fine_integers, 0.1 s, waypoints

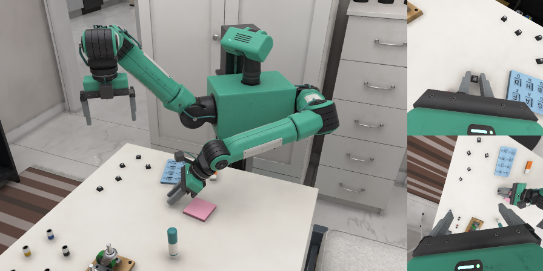R 432 -543 299, 0 0 -100, 0 100 0, 110. L 473 -394 19, -10 -66 -75, -99 14 0, 22. Camera 1344 -483 767, -84 18 -51, 21 98 0
43159,-54312,29851,1,-31397,-33,11000,47274,-39368,1915,16473,-19070,6283,2193

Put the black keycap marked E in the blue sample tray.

43165,-54308,29855,2,-31408,-19,11000,47300,-39336,1848,16344,-19128,6352,1593
